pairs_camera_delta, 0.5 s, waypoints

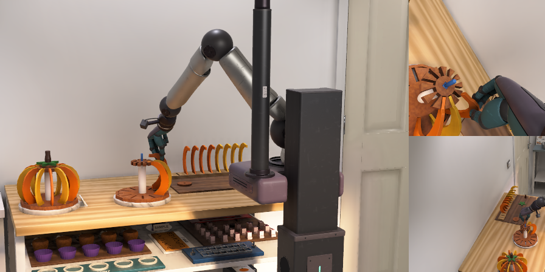R -164 77 2473, 16 94 31, -59 -16 79, 3, tips 14 37 124, 24 55 126, 6 55 125, -10 41 62, -22 40 55. Base. Camera 637, 0 -99 -17

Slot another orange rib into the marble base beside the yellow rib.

position x=+1 y=+5 z=+1 rotation rx=+0.1 ry=+0.1 rz=+0.1 grip=-3 thumb thumb_x=+2 thumb_y=+4 thumb_z=+0 index index_x=+0 index_y=-2 index_z=+0 middle middle_x=+0 middle_y=-1 middle_z=+0 ring ring_x=+1 ring_y=+0 ring_z=+1 little little_x=+1 little_y=+0 little_z=+1 | base forward=-1 left=+0 turn_left=+0.0
